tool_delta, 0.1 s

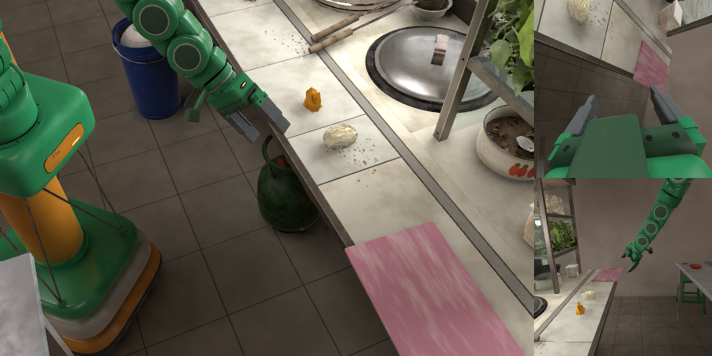R -5 719 738, 65 72 -25, 58 -68 -45, 94. Camera 1713, 0 76 65, 100 0 0

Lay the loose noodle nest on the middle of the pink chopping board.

R540487532507514526500
